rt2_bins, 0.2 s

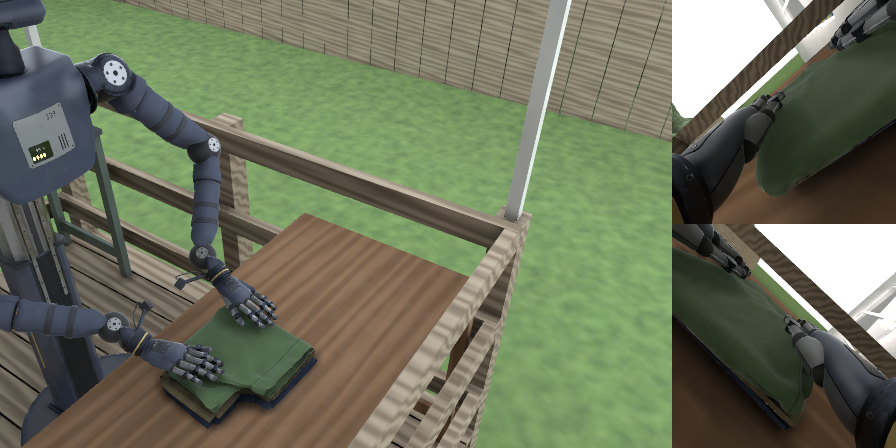R 507 -41 22, 38 12 -92, 88 27 39, 29, tips 55 104 74, 27 143 97, 4 153 102, -17 145 98, -40 123 85. L 512 167 22, 39 -6 -92, -91 15 -39, 30, tips 56 -104 74, 27 -143 97, 5 -155 101, -18 -145 97, -40 -123 85. Base. Camera 1322 -720 1224, -42 69 -59, 85 53 2

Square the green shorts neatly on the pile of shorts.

0 115 124 125 128 128 128 178 128 128 128 128 128 128 128 128 128 128 128 128 128 128 128 115 129 126 128 128 128 178 127 128 128 128 128 128 128 128 128 128 128 128 128 128 128 128 128 128
